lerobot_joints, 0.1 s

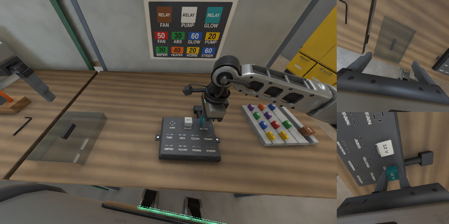R joints 76 32 -80 110 -100 96 -19, 391 -87 64, 0 0 -100, 99 11 0, 27. L joints 105 97 -75 122 105 -115 44, 269 411 224, 0 0 -100, 26 -97 0, 110. Torso joints 400. Base. Head 9 50. Camera 116 12 419, 64 10 -76, 16 -99 0
{"right_j1.pos": 75.9, "right_j2.pos": 31.7, "right_j3.pos": -79.9, "right_j4.pos": 110.1, "right_j5.pos": -100.4, "right_j6.pos": 96.4, "right_j7.pos": -19.5, "right_grip.pos": 24, "left_j1.pos": 104.6, "left_j2.pos": 96.5, "left_j3.pos": -75.3, "left_j4.pos": 122.5, "left_j5.pos": 105.1, "left_j6.pos": -115.2, "left_j7.pos": 44.1, "left_grip.pos": 100, "t1.pos": 399.7, "forward.pos": 0.0, "left.pos": 0.0, "turn_left.pos": 0.0, "pan.pos": 9.0, "tilt.pos": 49.6}

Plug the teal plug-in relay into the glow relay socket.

{"right_j1.pos": 74.6, "right_j2.pos": 31.7, "right_j3.pos": -80.9, "right_j4.pos": 109.5, "right_j5.pos": -101.9, "right_j6.pos": 95.0, "right_j7.pos": -20.0, "right_grip.pos": 0, "left_j1.pos": 104.5, "left_j2.pos": 96.2, "left_j3.pos": -75.4, "left_j4.pos": 122.2, "left_j5.pos": 105.1, "left_j6.pos": -115.3, "left_j7.pos": 44.2, "left_grip.pos": 100, "t1.pos": 399.2, "forward.pos": -0.1, "left.pos": 0.1, "turn_left.pos": 0.0, "pan.pos": 8.9, "tilt.pos": 49.6}
